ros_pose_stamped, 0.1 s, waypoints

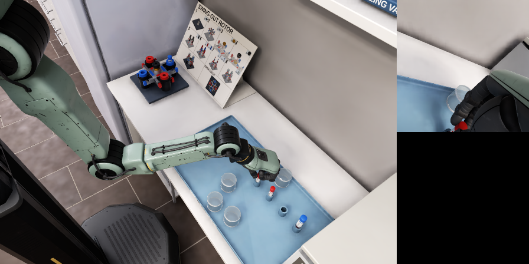R 542 -278 80, 2 -1 -100, 84 -54 2, 6, tips 19 42 149, 32 66 151, 8 68 150, -13 49 77. Base. Camera 91 -565 949, 36 51 -79, 81 -59 -2
pose: {position: {x: 0.5423, y: -0.2780, z: 0.0799}, orientation: {x: 0.877, y: 0.481, z: 0.004, w: 0.009}}
gripper: {position: 0.0056}
thumb: {thumb_x: 0.0192, thumb_y: 0.0425, thumb_z: 0.1489}
index: {index_x: 0.0317, index_y: 0.0659, index_z: 0.1506}
middle: {middle_x: 0.0077, middle_y: 0.0684, middle_z: 0.1504}
ring: {ring_x: -0.0135, ring_y: 0.0487, ring_z: 0.0767}
base: {forward: 0.0000, left: 0.0000, turn_left: 0.000}

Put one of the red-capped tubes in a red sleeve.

pose: {position: {x: 0.5424, y: -0.2763, z: 0.1041}, orientation: {x: 0.874, y: 0.485, z: 0.005, w: 0.010}}
gripper: {position: 0.0000}
thumb: {thumb_x: 0.0203, thumb_y: 0.0507, thumb_z: 0.1468}
index: {index_x: 0.0295, index_y: 0.0599, index_z: 0.1485}
middle: {middle_x: 0.0078, middle_y: 0.0654, middle_z: 0.1488}
ring: {ring_x: -0.0135, ring_y: 0.0487, ring_z: 0.0739}
base: {forward: -0.0001, left: 0.0000, turn_left: 0.000}
